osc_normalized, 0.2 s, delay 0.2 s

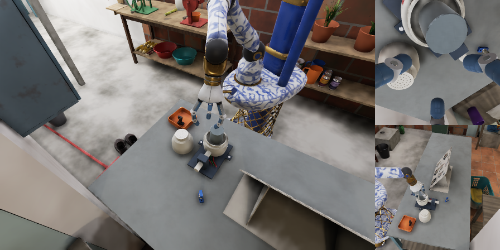R 530 262 185, 25 22 -94, 63 71 33, 65, tips 0 -40 147, 35 20 146, -35 20 146. Camera 809 649 716, -29 -58 -76, -86 50 -5

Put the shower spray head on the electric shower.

[0.107, -0.095, -0.078, -0.092, 0.062, 0.184, 0.09, 0.000, 0.000, 0.000, 0.000, 0.000, 0.000, 0.000, 0.000, 0.000]
